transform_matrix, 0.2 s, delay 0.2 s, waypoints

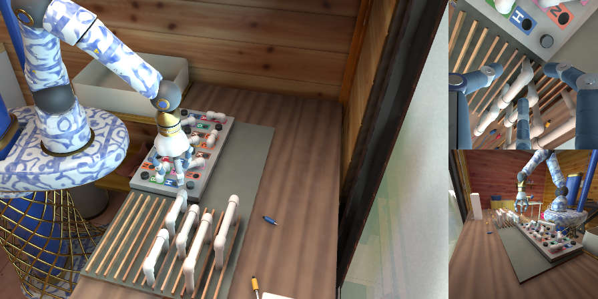R 405 -153 153, 1 1 -100, 99 -15 1, 61, tips 0 -38 147, 33 19 147, -33 19 147. Base. Camera 540 -948 920, 0 76 -65, 100 0 1
matrix: 0.153 0.988 0.015 0.405 0.988 -0.153 0.013 -0.153 0.015 0.013 -1.000 0.153; gripper: 0.061; thumb: 0.000 -0.038 0.147; index: 0.033 0.019 0.147; middle: -0.033 0.019 0.147
base: 0.000 0.000 0.000

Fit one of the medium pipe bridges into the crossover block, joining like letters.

matrix: 0.250 0.968 0.004 0.417 0.968 -0.250 -0.003 -0.218 -0.002 0.004 -1.000 0.130; thumb: 0.000 -0.039 0.147; middle: -0.034 0.019 0.147
